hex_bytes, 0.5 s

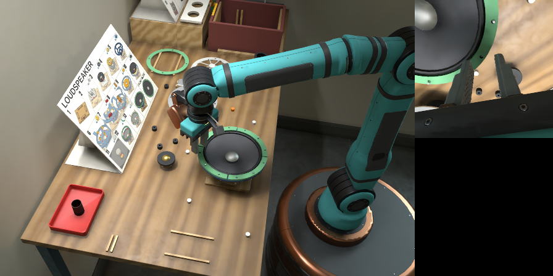R 0 893 797, 0 100 0, -65 0 -76, 29. Base. Camera 1848, 2 73 68, 100 -3 0

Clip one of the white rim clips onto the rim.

547677A047F27EF39FBC3800800800
